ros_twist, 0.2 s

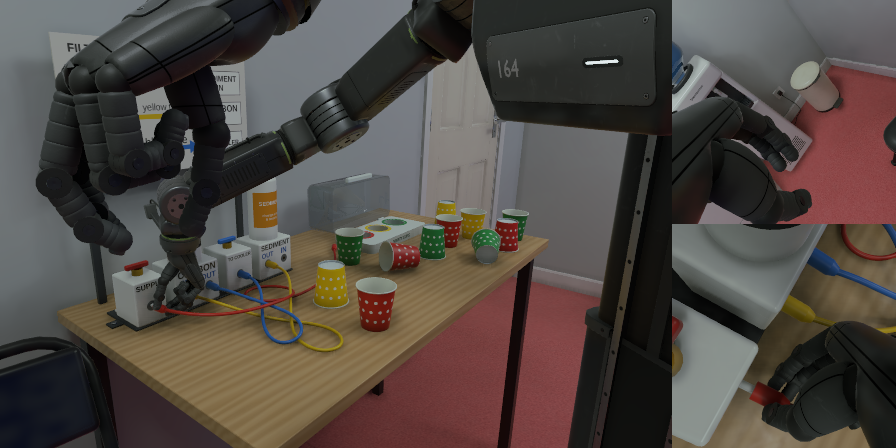R 503 -464 48, 60 15 -78, -70 -37 -61, 8, tips 12 30 104, 19 51 105, 5 50 105, -8 36 47, -18 35 43. L 452 119 355, 0 0 -100, -97 -26 0, 23, tips 13 -21 104, 20 -57 105, 6 -57 105, -8 -34 55, -18 -33 50. Base. Camera 430 363 418, -27 -92 -27, -96 28 1

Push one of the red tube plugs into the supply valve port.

right_twist: {linear: {x: 0.001, y: -0.002, z: -0.002}, angular: {x: 0.00, y: 0.00, z: 0.00}}
right_gripper: {position: 0.000}
right_thumb: {thumb_x: 0.000, thumb_y: 0.000, thumb_z: 0.000}
right_index: {index_x: 0.000, index_y: 0.000, index_z: 0.000}
right_middle: {middle_x: 0.000, middle_y: 0.000, middle_z: 0.000}
right_ring: {ring_x: 0.000, ring_y: 0.000, ring_z: 0.000}
right_little: {little_x: 0.000, little_y: 0.000, little_z: 0.000}
left_twist: {linear: {x: 0.000, y: 0.000, z: 0.000}, angular: {x: 0.00, y: 0.00, z: 0.00}}
left_gripper: {position: 0.024}
left_thumb: {thumb_x: 0.000, thumb_y: 0.000, thumb_z: 0.000}
left_index: {index_x: 0.000, index_y: 0.000, index_z: 0.000}
left_middle: {middle_x: 0.000, middle_y: 0.000, middle_z: 0.000}
left_ring: {ring_x: 0.000, ring_y: 0.000, ring_z: 0.000}
left_little: {little_x: 0.000, little_y: 0.000, little_z: 0.000}
cmd_vel: {linear: {x: 0.000, y: 0.000}, angular: {z: 0.00}}
